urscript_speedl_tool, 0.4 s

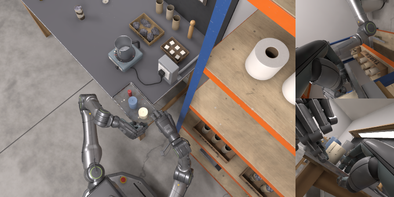R 10 1439 417, -35 66 66, -40 -75 53, 16, tips 18 37 148, 28 70 149, 7 70 149, -12 48 79, -26 46 72. L -42 1431 358, 82 40 40, -41 -5 91, 0, tips 18 -47 147, 20 -62 150, 8 -54 74, -12 -51 67, -26 -49 61. Camera 1448, -2 94 34, 100 2 0

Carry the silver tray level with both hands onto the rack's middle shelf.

speedl(in_tool([0.000, 0.000, 0.000, 0.00, 0.00, 0.00]), a=5) # right
rq_move(229) # right
set_thumb([0.000, 0.000, 0.000]) # right
set_index([0.001, 0.000, 0.001]) # right
set_middle([0.000, -0.014, 0.000]) # right
set_ring([0.000, 0.000, 0.000]) # right
set_little([0.000, 0.000, 0.000]) # right
speedl(in_tool([0.000, 0.000, 0.000, 0.00, 0.00, 0.00]), a=5) # left
rq_move(254) # left
set_thumb([0.000, 0.000, 0.000]) # left
set_index([0.000, 0.000, 0.000]) # left
set_middle([0.000, 0.000, 0.000]) # left
set_ring([0.000, 0.000, 0.000]) # left
set_little([0.000, 0.000, 0.000]) # left
